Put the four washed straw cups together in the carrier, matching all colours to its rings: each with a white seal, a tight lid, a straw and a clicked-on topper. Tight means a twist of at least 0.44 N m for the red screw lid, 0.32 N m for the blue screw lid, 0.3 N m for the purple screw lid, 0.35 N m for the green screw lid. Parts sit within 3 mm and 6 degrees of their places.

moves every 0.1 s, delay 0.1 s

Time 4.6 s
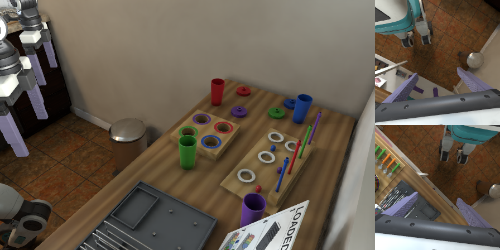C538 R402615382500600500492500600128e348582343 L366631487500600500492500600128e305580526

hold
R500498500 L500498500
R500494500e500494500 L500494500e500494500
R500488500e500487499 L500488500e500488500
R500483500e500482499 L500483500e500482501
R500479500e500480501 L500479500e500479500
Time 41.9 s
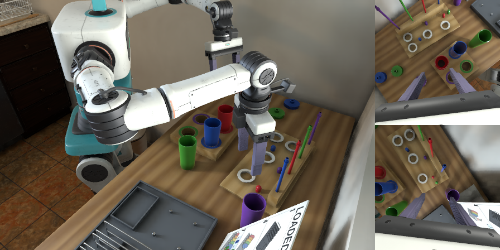C538 R537638379508600502522500402080e461582356 L532638480512596477411500455080e484573559

R506525466498498504500 L499501555
R505519476499499502500 L499501554e482500540
R503512485499500501500 L499500551
R502506492499500501500 L499500540
R501503496 L500500526
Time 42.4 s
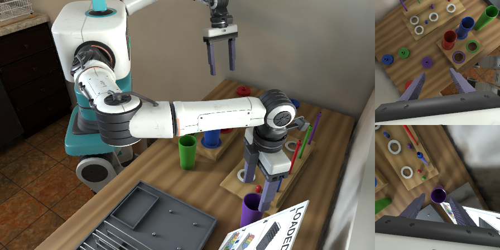C538 R540650364501600501525500403080e465584357 L532637509512596476411500455080e476573583

L500500512
hold
hold
hold
R500500500
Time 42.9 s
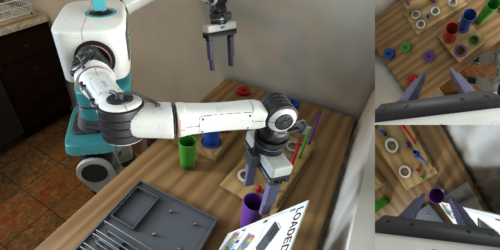C538 R540651363500600500525500403080e465584357 L532637516512597477411500455080e473574587

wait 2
R500507501
R501515502500499500500
R500522502
R500524501
R500519500
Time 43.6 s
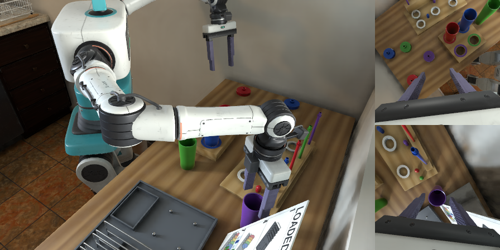C538 R540656363500600500526500403080e466585357 L532637516512597477411500455080e473574587

R500511500
hold
hold
hold
R501500500500500500460
R501500500500500500460
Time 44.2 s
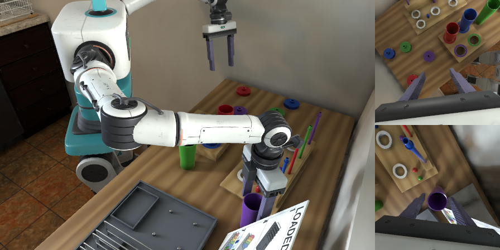C538 R540662363500600500526500403080e466586357 L532637516512597477411500455080e473574587

R500500500500500500460
R500500500500500500460
R500500500500500500490
R500500500500500500490
R500497500500500500490
R500492500
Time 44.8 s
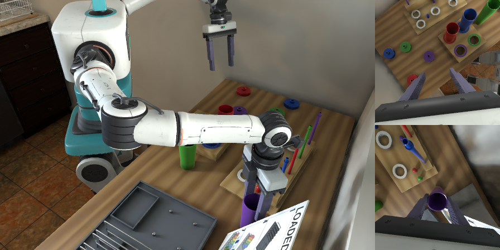C538 R540662363500600500526500403058e466586357 L532637516512597477411500455080e473574587

R500485501
R500478500
R500478500
R500486500
R500493500
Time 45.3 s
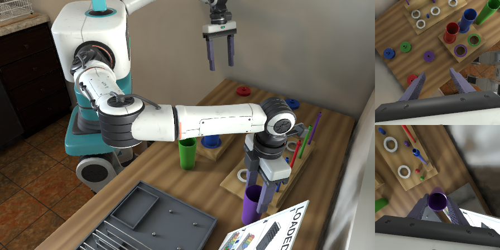C538 R540653363500600500526500403058e465585357 L532637516512597477411500455080e473574587

hold
hold
hold
R498496506
R496489514
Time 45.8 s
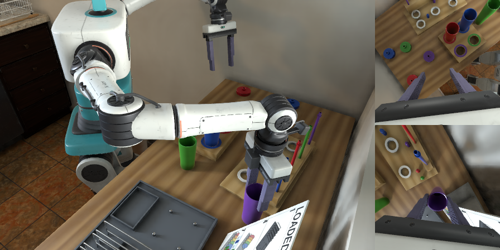C538 R540652364500600500526500403058e465584357 L532637516512597477411500455080e473574587

R494479524
R492472533
R490468538
R490468540500499501500
R490470542
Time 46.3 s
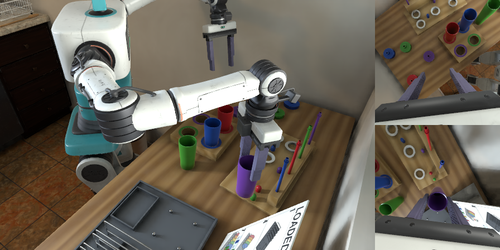C538 R536638380501600499526499403058e465582357 L532637516512597477411500455080e473574587

R489472544501499500500
R488476545501499500500
R488480547
R488485549
R487490550501499501500e513483514
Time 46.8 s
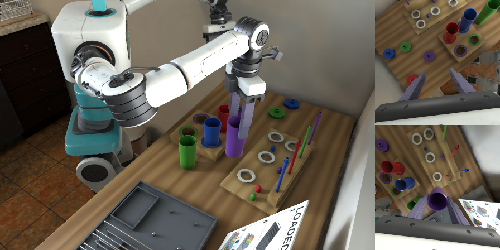C538 R530625404501600499528499404058e470575361 L532637516512597477411500455080e473574587

R487495551
R487497551501499500500
R487499552
R487500552
R487500551500499500500e518484527
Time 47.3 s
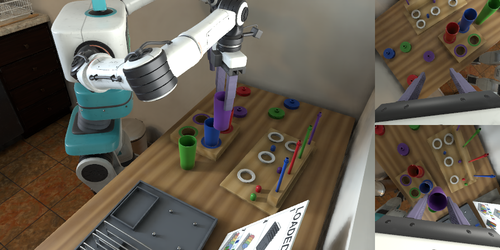C538 R523623432500600500529499404058e478567371 L532637516512597477411500455080e473574587

R487500551e517483530
R488500551501499500500e517484532
R488501551
R488507550501499500500
R488515548
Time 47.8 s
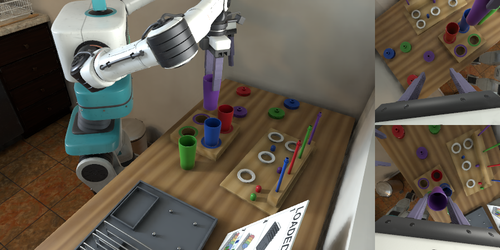C538 R516624460500600499530499405058e488559388 L532637516512597477411500455080e473574587

R490526541501499500500
R492536533501499500500
R495542522e512511520
R497542513501499500500
R498533506
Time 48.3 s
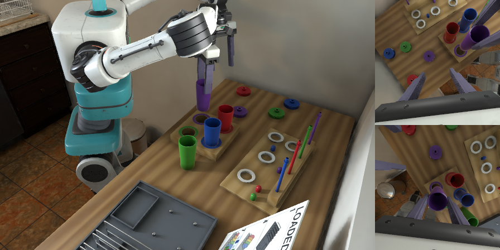C538 R512641478500600499532499405058e497561405 L532638516512597477411500455080e473574587

R499522502
R500512501
R500507500
R500503500
hold
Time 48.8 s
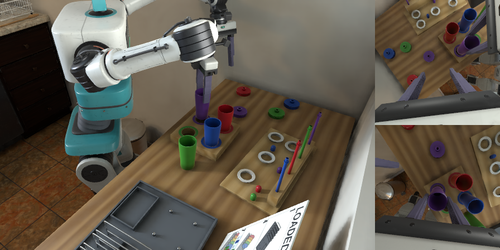C538 R511651480500600500532500405058e500565407 L532637516512597477411500455080e473574587

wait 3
R500503499
R500506499
R500507499
R501506500
R500506500
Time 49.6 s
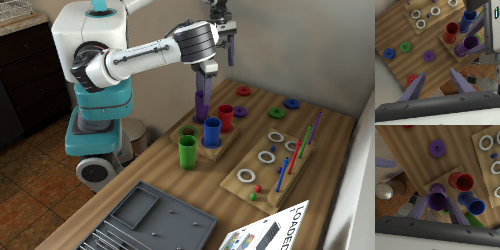C538 R511653479500600500532500405058e500566407 L532637516512597477411500455080e473574587

R500508500
R500512500
R500515500
R500512500
R500507500
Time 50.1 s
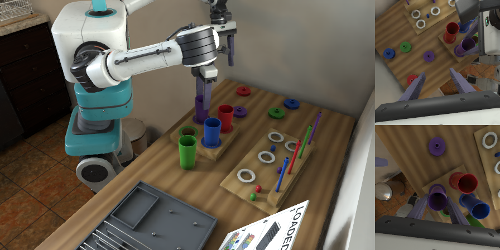C538 R511658479500600500532500405058e502569408 L532637516512597477411500455080e473574587

hold
hold
R500501500
hold
R500501500500500500522
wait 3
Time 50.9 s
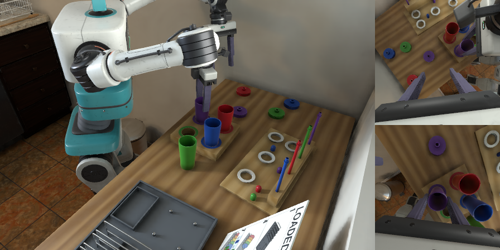C538 R511660480500600500532500405058e502570409 L532637516512597477411500455080e473574587

hold
hold
hold
hold
R500492500
R500482500
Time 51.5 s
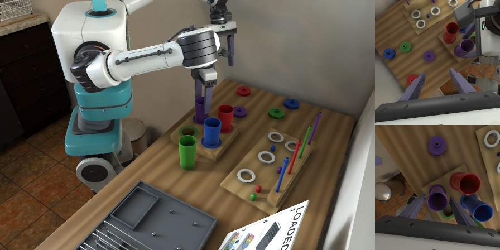C538 R511660479500600500532500405080e502570408 L532637516512597477411500455080e473574587

R500468499500498500500
R499458496500495500500e490480492
R495460483500493500500
R491469468500491500500
R489481457500490500500
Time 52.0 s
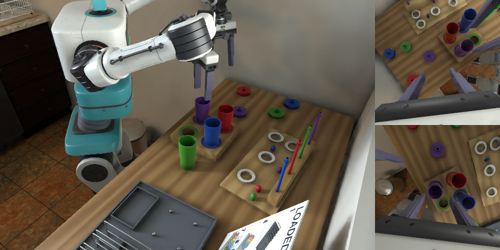C538 R510642474501600500540500408080e497562403 L532637516512597477411500455080e473574587

R488492451499490500500
R487500449499491501500
R487504449499491501500
R487510449499491501500e469518456
R487515450499491500500
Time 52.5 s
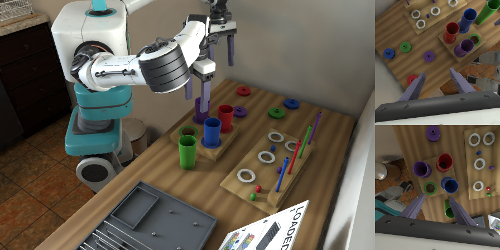C538 R503639448501600501556500417080e485567378 L532637516512597477411500455080e473574587

R488518453499492500500
R489520457499492501500
R492518468499494501500
R495513480499496500500
R497508489
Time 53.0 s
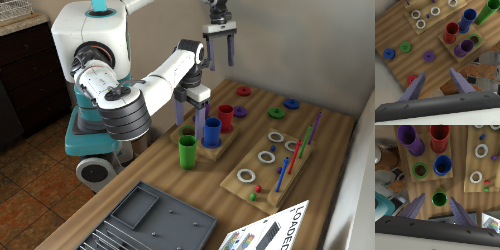C538 R497649426500600501567500426080e467581358 L532637516512597477411500455080e473574587

R498505493499499500500
R499503496
hold
hold
hold
hold
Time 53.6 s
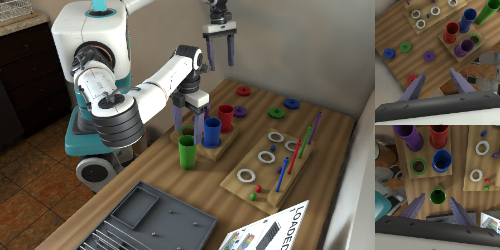C538 R497650424501600500568499427080e463584356 L532637516512597477411500455080e473574587

R500507498
R500516497
R500522498
R500524500
R500519500
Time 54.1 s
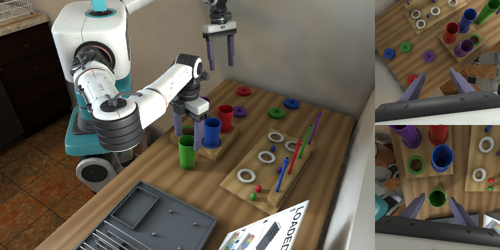C538 R497658423500600500568499427080e463586356 L532637516512597477411500455080e473574587

R500510500
R500504500501500500500
hold
hold
R500500500500500500460
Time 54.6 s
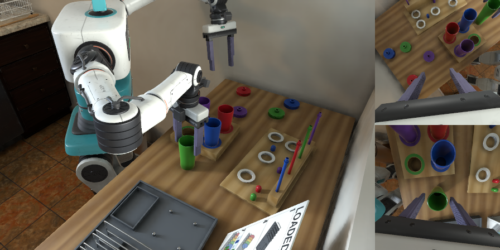C538 R497662423500600500568500427080e463587356 L532637516512597477411500455080e473574587

R500500500500500500460
R500500500500500500460
R500500500500500500460
R500500500500500500490
R500500500500500500490
R500499500500500500490
R500494500
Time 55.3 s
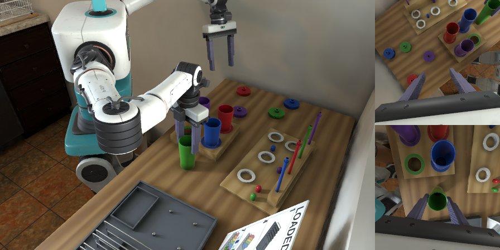C538 R497662423500600500568500427059e463587356 L532637516512597477411500455080e473574587

R500488500e500492502
R500481500e499492501
R501477500
R500483500
R500490500
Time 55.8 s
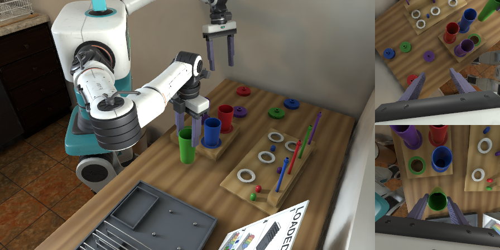C538 R497654423500600501568500427059e462585356 L532637516512597477411500455080e473574587

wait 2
R500500500
hold
R500499501
R500496506
R500492514
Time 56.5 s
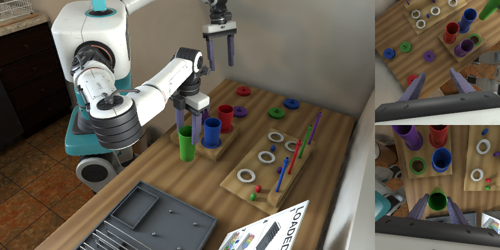C538 R497652423500600500568500427059e463584356 L532637516512597477411500455080e473574587

R501486527500501500500
R501483538
R501488545500501500500e537471535
R501496547500502500500e536474538
R501505545e533482539
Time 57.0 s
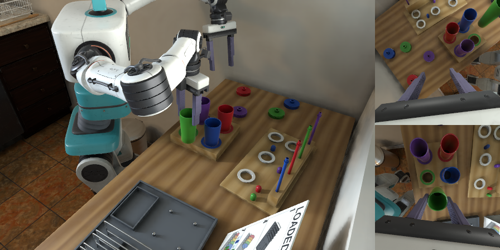C538 R497645441500600499567499426059e477573367 L532637516512597477411500455080e473574587

R501512540501501500500e529491536
R501512529e520496526
R500508518
R500505509
R500502505
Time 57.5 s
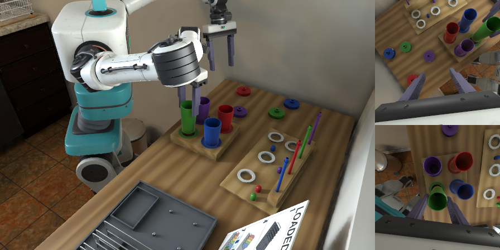C538 R497650458500600499566500425059e490568384 L532637516512597477411500455080e473574587

R501501503
hold
R500500500
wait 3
R500503499
R499506499
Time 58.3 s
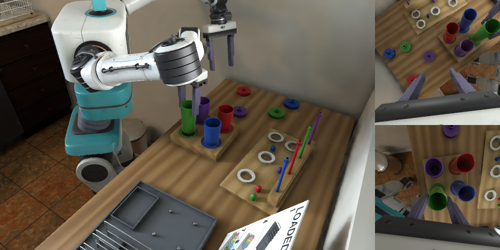C538 R498651459500600500566500425059e491568385 L532637516512597477411500455080e473574587

R499507499
R500506500
R500507500
R500508500
R500512500
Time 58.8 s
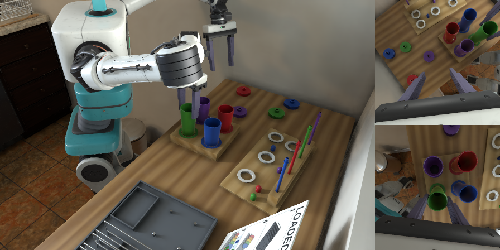C538 R497654458500600500566500425059e492570386 L532637516512597477411500455080e473574587

R500515500
R500512500
R500506500
R500503500
hold
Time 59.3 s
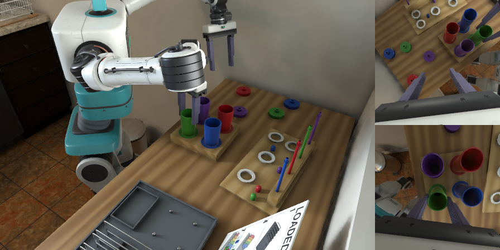C538 R498660459500600500566500425059e494572386 L532637516512597477411500455080e473574587

hold
R500501500500501500521
hold
R500501500500500500500
hold
hold
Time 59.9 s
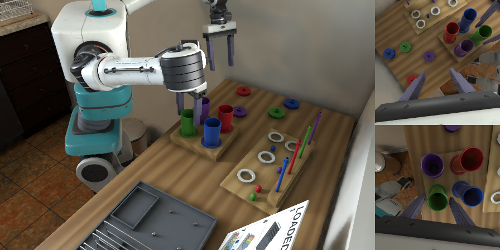C538 R498660459500600500565500424080e494573386 L532637516512597477411500455080e473574587

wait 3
R500491500
R500480499500500500496
R502466499e490483494
R508457497500499500500
R524463491500499500506
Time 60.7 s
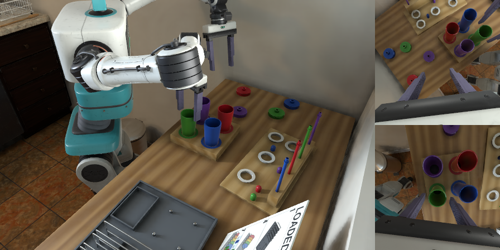C538 R498652458500600500565500424080e491569385 L532637516512597477411500455080e473574587

R539476483500499501500
R548488479499498501500
R551496478
R551500478
R551503477500499499500e504505503
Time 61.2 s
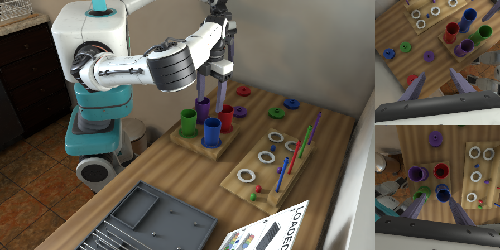C538 R518640450499600500567501426076e488569381 L532637516512597477411500455080e473574587

R551509478500498499500
R550515479
R547524481499498499500
R544531482
R538538484
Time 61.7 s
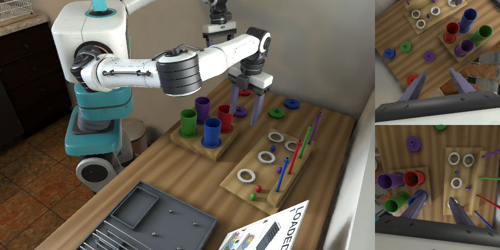C538 R545646438499600501569501428076e493574384 L532637516512597477411500455080e473574587

R534543486500499498500
R530546487500498498500
R527544489
R520534492499499499500
R514523495
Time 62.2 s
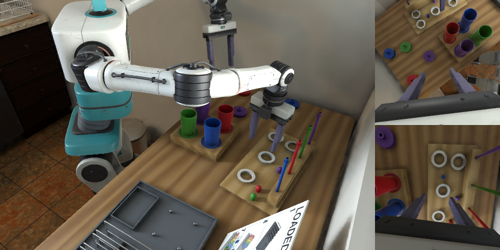C538 R563668430499600501571501429076e500586392 L532637516512597477411500455080e473574587

R508513498
R504507499
R502504499
hold
hold
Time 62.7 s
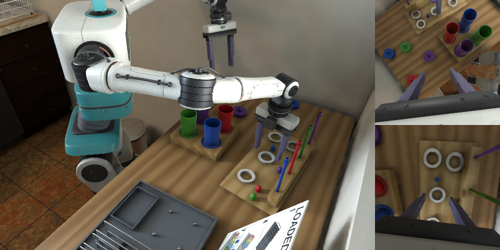C538 R567675429500600500571500430076e502590395 L532637516512597477411500455080e473574587

hold
hold
R501504502
R501508503
R501512502500499500500e502501505
R501512501e502503504
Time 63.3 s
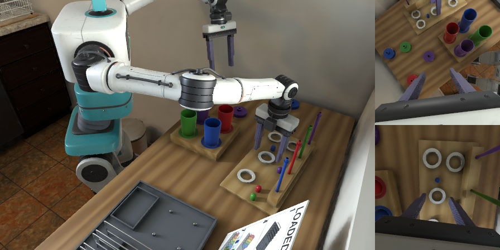C538 R567677429500600500571500430076e502591396 L532637516512597477411500455080e473574587

R501509501
R500506500
R500502500
hold
R500500500501500500460
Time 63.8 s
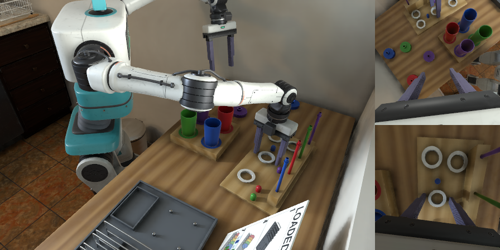C538 R567681430500600500572500430076e503593397 L532637516512597477411500455080e473574587

R500500500501500500460
R500500500500500500460
hold
R500500500500500500460
R500500500500500500490
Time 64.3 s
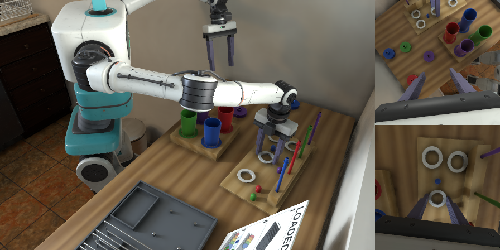C538 R567681430500600500572500431058e503593397 L532637516512597477411500455080e473574587

R500499500500500500490
R500494500500500500490
R500488500
R500481500
R500478500
R500483500
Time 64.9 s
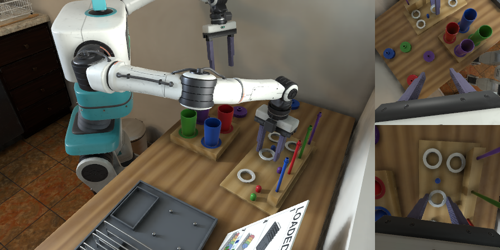C538 R567676430500600500572500431057e502591396 L532637516512597477411500455080e473574587

R499491500
R500496500
hold
R500500500
hold
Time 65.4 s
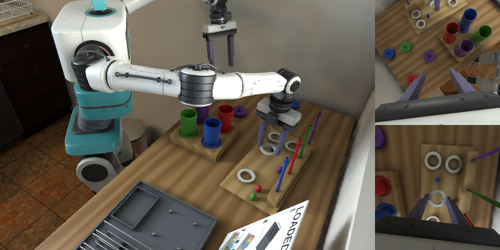C538 R567671430500600500572500430057e502588395 L532637516512597477411500455080e473574587

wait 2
R496493503500498500500
R491485507500494500500
R484473513500489500500
R478464518500486500500
R473461521500483500500
